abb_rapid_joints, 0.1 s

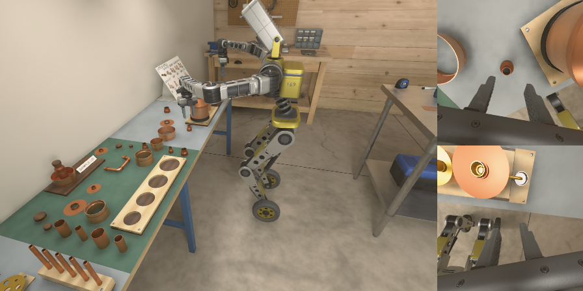R joints 94 63 -79 111 -83 103 30, 401 -281 232, 0 0 -100, 33 -95 0, 31. L joints 85 35 -91 83 -93 86 1, 513 180 108, 0 0 -100, -73 -68 0, 48. Torso joints 365. Base. Camera 40 1325 720, 20 -80 -57, -97 -23 -2
T_ROB_R: MoveAbsJ [94.4,63.1,-79.4,111.0,-83.0,102.9,29.9], vmax, fine, tool0;
T_ROB_R: g_MoveTo 30.7;
T_ROB_L: MoveAbsJ [85.4,35.3,-90.9,82.5,-93.4,85.9,0.7], vmax, fine, tool0;
T_ROB_L: g_MoveTo 48.1;
Set_torso [365.1];
Set_base [0.0,0.0,0.0];

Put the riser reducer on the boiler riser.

T_ROB_L: MoveAbsJ [81.8,34.9,-92.1,79.9,-95.6,82.1,-1.3], vmax, fine, tool0;
T_ROB_L: g_MoveTo 51.2;
